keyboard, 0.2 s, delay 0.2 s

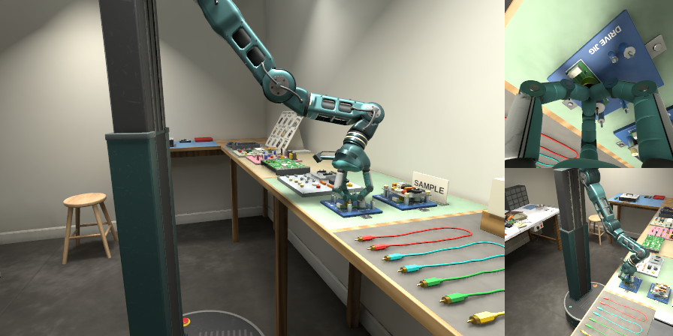R 268 261 782, 1 100 0, 82 -1 57, 0, tips 0 -8 136, 8 5 136, -6 4 137. Base. Camera 277, 0 20 98, 100 2 0

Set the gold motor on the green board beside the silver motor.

> z7 thumb 0 -2 0 middle -2 1 0
